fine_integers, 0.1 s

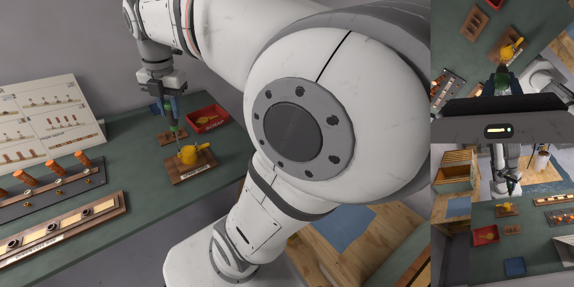R 402 25 267, 0 0 -100, -71 -70 0, 29. Camera -7 107 562, 59 -33 -73, -49 -87 0
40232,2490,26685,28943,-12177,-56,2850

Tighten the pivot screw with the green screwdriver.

40323,2652,26566,31108,-4258,-47,1
